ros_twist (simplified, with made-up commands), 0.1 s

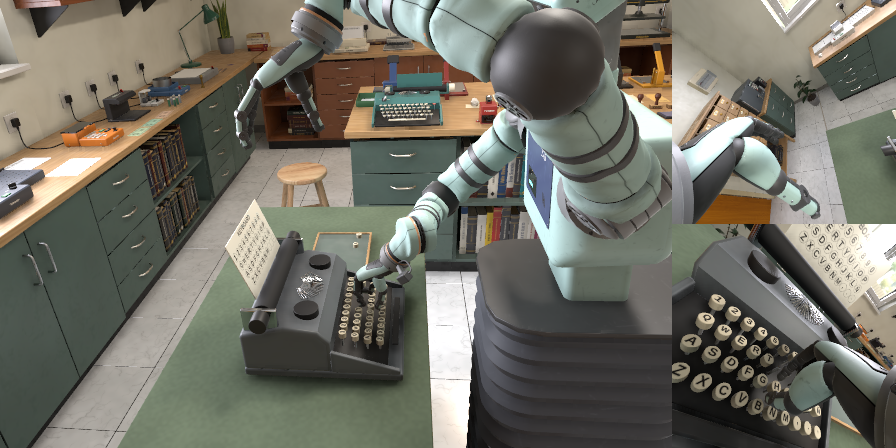R 390 -37 70, 0 0 -100, 96 -28 0, 10, tips 13 23 105, 13 56 106, 6 36 59. L 469 241 544, 0 0 -100, -87 -50 0, 81, tips 13 10 103, 18 -89 104, 3 -90 105. Base. Camera 306 888 746, 14 -88 -46, -99 -12 -7

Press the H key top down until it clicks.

right_twist: {linear: {x: -0.006, y: -0.006, z: 0.035}, angular: {x: 0.00, y: 0.00, z: 0.00}}
right_gripper: {position: 0.011}
right_thumb: {thumb_x: 0.000, thumb_y: 0.000, thumb_z: 0.000}
right_index: {index_x: 0.000, index_y: 0.000, index_z: 0.000}
right_middle: {middle_x: 0.000, middle_y: 0.000, middle_z: 0.000}
left_twist: {linear: {x: 0.000, y: 0.000, z: 0.000}, angular: {x: 0.00, y: 0.00, z: 0.00}}
left_gripper: {position: 0.081}
left_thumb: {thumb_x: 0.000, thumb_y: 0.000, thumb_z: 0.000}
left_index: {index_x: 0.000, index_y: 0.000, index_z: 0.000}
left_middle: {middle_x: 0.000, middle_y: 0.000, middle_z: 0.000}
cmd_vel: {linear: {x: 0.000, y: 0.000}, angular: {z: 0.00}}
